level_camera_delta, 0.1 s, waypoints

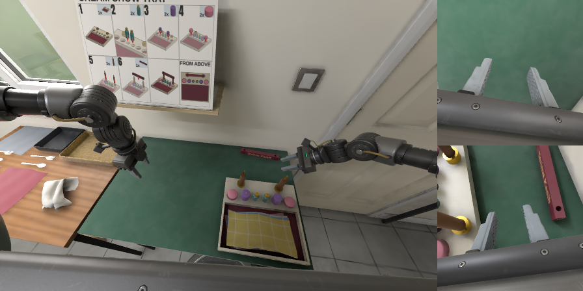R 308 571 386, -66 72 20, 21 -9 97, 40. L -302 491 312, 0 100 0, 15 0 99, 55. Base. Head 3 49. Camera 1443, 0 75 66, 100 0 0

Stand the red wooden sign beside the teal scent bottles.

R493501511499502490500 L500500500 B500500500 E502497
